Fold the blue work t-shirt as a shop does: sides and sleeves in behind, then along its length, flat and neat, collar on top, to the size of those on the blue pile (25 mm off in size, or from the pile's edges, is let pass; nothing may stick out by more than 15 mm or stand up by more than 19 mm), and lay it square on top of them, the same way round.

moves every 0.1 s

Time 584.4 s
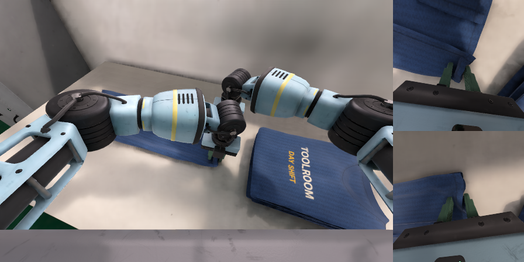C552 R527624353493600503597507475027e585557297 L518624315493600503597507476027e446555300 E500552

R502504500499500499496 L500503500499500500495
hold
R501504499500500500493 L501503500500500500494
hold
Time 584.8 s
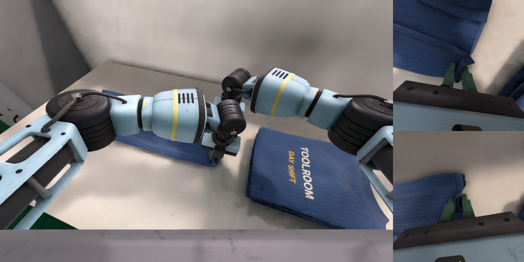C552 R527624353493600503597507475018e585557297 L518624315493600503597507476017e447555300 E500552

R501504500499500499494 L501504500499501499494
L500503500
R502504500499500499497 L500503500500500500496
hold
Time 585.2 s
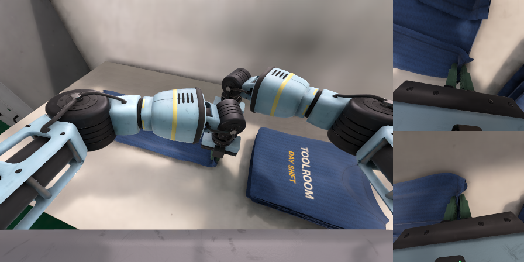C552 R527624353493600503597507475009e585557297 L518624315493600502597507475009e447555300 E500552

hold
hold
hold
L500504500499500500495
L500504500499500500495
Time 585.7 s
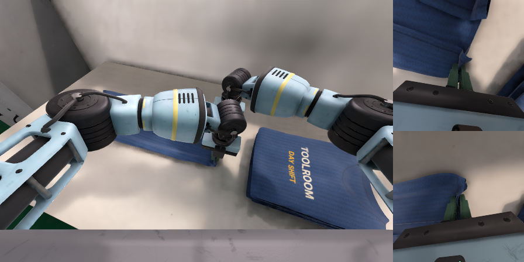C552 R527624353493600502597507476009e585557297 L518624315493600503597507475005e447555300 E500552

hold
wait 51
R501504499 L499504500500500499500
hold
hold
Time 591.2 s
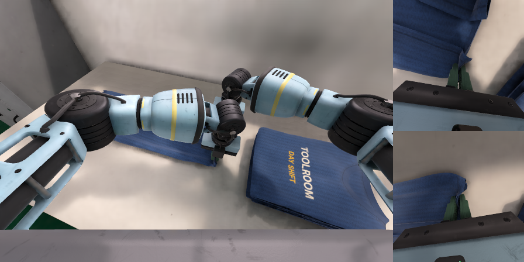C552 R527624353493600502597507475009e585557297 L518624315494600503597506475005e446555300 E500552

R501503499500501499500 L499503500
R500498500500501498500 L497498501499500500500
R497492501500500498500 L495492501499500499500
R495487501501500498495 L495487502499500498500
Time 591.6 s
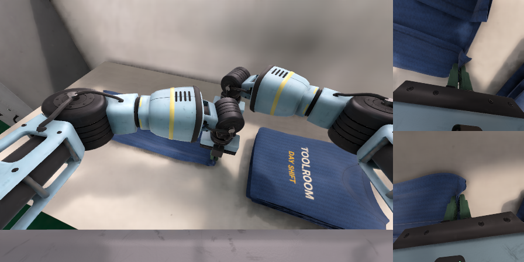C552 R527623353495600503597506475008e584555297 L517622315494600502597506475005e444554300 E500552

R495485501501500498500 L495485501
R496485501501500498500 L495485501499500499500
R495485502501500498500 L495485501
R493483502501500498500 L493483502500500498500
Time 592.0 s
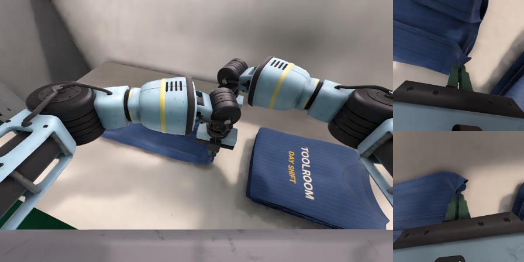C552 R525617353497600505597504475004e582552298 L515617315496600501597504475005e441551301 E500552

R491481502501501498500 L491481503500500498500
R490479502501501497500 L490479503499501498500
R490479502501500497500 L490479502
R490479503502500498500 L489480503499500499500
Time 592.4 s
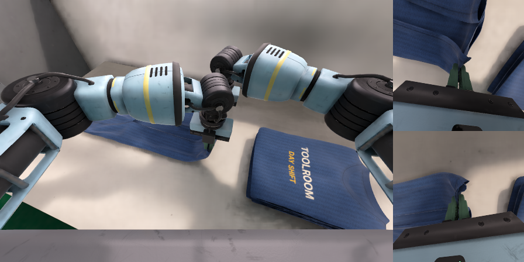C552 R521607354502600506597500474004e578547300 L511607317499600500597501474005e435546301 E500552

R491481503502501498500 L490481503499500499500
R494488502 L495488501
L498496500
hold
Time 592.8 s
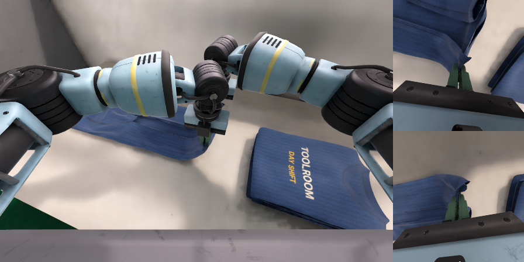C552 R518602355504600508596499474004e575544300 L508602317500600500597500474005e432544301 E500552

R501500500
hold
hold
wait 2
B500501500
